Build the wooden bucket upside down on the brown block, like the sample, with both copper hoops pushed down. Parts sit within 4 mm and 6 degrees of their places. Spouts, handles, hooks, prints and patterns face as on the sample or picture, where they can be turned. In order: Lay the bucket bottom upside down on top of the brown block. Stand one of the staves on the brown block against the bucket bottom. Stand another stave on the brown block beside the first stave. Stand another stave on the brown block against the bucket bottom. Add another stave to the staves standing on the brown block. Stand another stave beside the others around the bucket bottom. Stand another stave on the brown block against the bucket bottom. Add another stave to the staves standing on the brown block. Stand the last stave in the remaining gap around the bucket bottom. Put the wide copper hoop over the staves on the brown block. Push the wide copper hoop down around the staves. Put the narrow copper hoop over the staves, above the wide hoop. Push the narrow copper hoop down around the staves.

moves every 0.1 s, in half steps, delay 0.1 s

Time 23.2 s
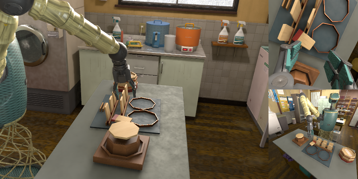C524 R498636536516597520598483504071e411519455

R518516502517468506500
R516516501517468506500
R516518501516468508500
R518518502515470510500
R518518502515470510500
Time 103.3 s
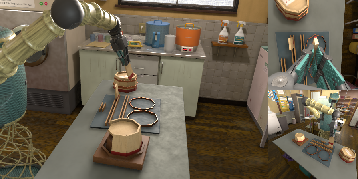C524 R495613603536593509583473451008e441533486

R494482435511536497500e470486443
R492498426509536501500e472492442
R489506424508536505500e472498442
R490504423507536507500e474500444
R491504424507536507500e474502444
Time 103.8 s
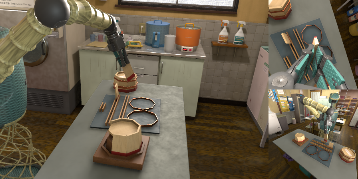C524 R493612585538592506563479425008e434531472

R491504424507536504500e473502445
R490504423507538504500e471506444
R490504423507538504500e470508446
R491504424507536504500e470508446
R491504424507536504500e469510445
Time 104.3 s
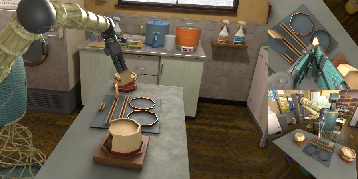C524 R490613563535594501534488407008e426533456

R490504423507538504500e469512445
R489504424508538503500e466516445
R490504425508536503500e466518445
R491504424507536504500e466520445
R491502424506538501500e465520447
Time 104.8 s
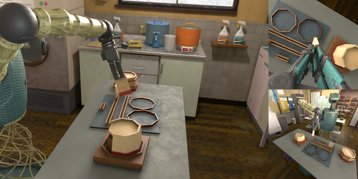C524 R488615540531595496496498400008e415538437

R490504423506538501500e463524446
R489502424506536501500e463528446
R490504425506536501500
R491504424506538501500
R491502424506538501500
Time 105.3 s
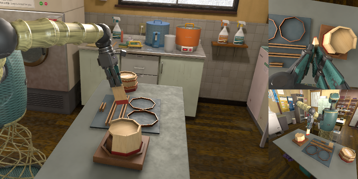C524 R485616518528596493461504408008e405546422

R490502425507536504500e469552448
R489504427507536507500e480574445
R491504428507536511500e488576452
R493504429504534517500e492572460
R491502428504532519500e488562466
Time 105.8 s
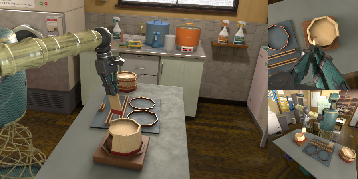C524 R482617500519598492435506425008e399561410

R489504424505530522500
R486508413504528524500
R488518410504524524500
R490550433503516518500
R496580462501510510500
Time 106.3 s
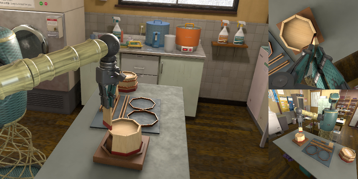C524 R479623476495600496417493445008e393580400

R502586485500504504500e499546487
R506572499e505528496
R508548503
R508524503
R506508501
